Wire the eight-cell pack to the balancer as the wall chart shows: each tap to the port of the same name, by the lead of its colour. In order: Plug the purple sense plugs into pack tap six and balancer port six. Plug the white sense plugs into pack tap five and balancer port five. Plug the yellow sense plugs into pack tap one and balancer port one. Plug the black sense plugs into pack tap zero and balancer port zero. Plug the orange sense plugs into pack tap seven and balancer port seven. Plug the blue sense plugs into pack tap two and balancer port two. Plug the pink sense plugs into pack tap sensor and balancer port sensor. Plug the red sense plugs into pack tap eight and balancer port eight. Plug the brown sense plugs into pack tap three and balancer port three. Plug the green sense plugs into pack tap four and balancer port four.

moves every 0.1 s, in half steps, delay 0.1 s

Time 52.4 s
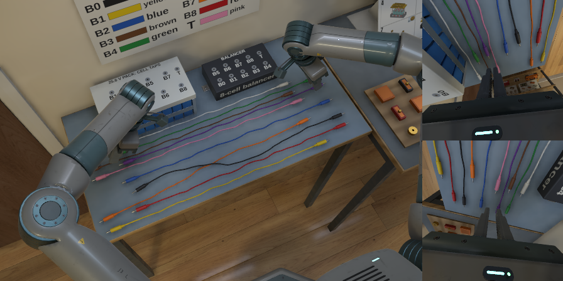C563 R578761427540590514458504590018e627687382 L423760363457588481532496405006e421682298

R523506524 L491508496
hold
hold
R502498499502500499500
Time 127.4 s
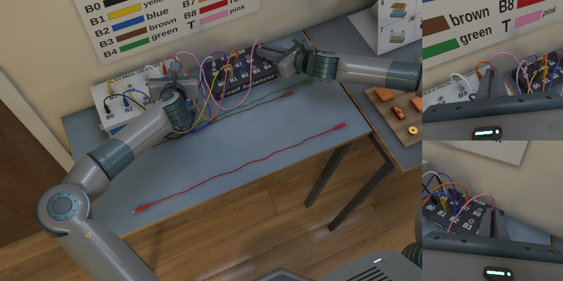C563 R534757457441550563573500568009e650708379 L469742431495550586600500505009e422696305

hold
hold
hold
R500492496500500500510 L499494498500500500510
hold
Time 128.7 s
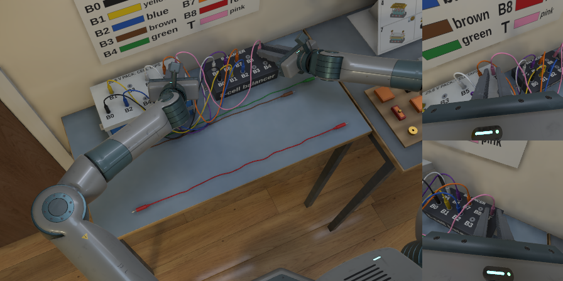C563 R537754453441552562572498570019e655703377 L469739426496552585600502504019e420691301

R560474431492478463500 L483474399468522521500e481422444
R565482425488472451500 L475482388457528525500e487416441
R568490422485466442500 L468488380451532531500e493418444
R570494421484464436500 L463492376446536534500
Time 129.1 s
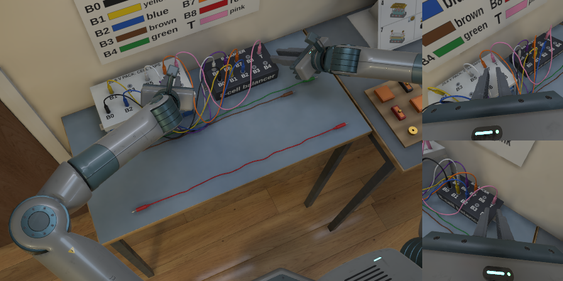C563 R548750442447567552561486578019e660689371 L466735409499567574598514489019e416677290

R571494420483462434500 L462494374442538536500
R573492419483460434500 L461494372439538535500
R576494419483460434500 L462500370439538535500
R578498418483460431500 L460508366440538537500
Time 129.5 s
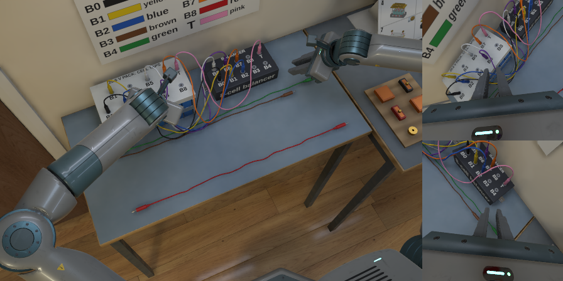C563 R560749430467587536534475591019e659679369 L460734388496587549589525462019e416668283

R580504415483460431500e461450500 L458524363440538537500e512474493
R581508412483462431500e457452502 L456540359440538537500e511482498
R583514411483462431500e455458503 L457554357440538537500e509490504
R583516411483462431500e454468508 L457564357440538537500e508498509
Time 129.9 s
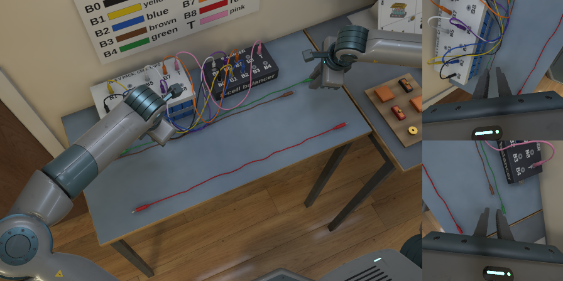C563 R574750416497597524502476597019e654672368 L453738365485597519572524435019e417664281

R579522413484462433500e457494518 L457572361442536536500
R573526419485464437500 L458574372447534535500
R564534431487470445500 L466574388452530532500
R551536445489474453500 L471568410459526526500
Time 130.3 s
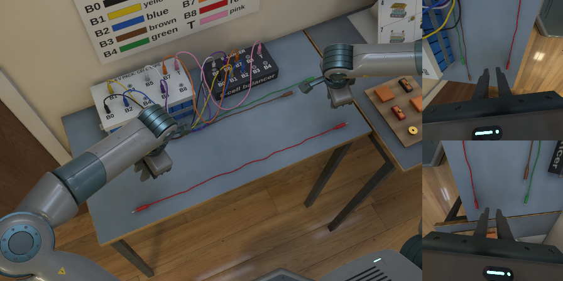C563 R587755401529594519474489596019e648670370 L446751342467594492552512415019e418665283

R536536458493480465500 L481558435470520520500
R523528473495488475500 L488544459480512514500
R513518483496494486500 L493528476488506507500
R507510492 L497514488
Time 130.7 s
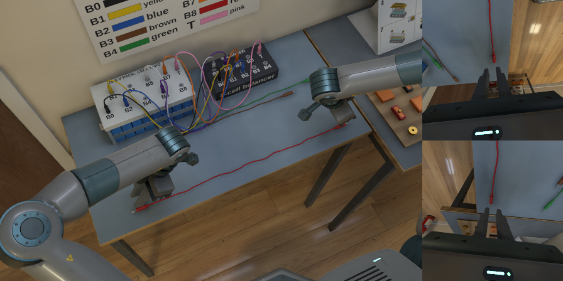C563 R593760395545587520462499592019e642671373 L443761331455587481541501409019e419669288

L499504494498502501500
hold
hold
hold
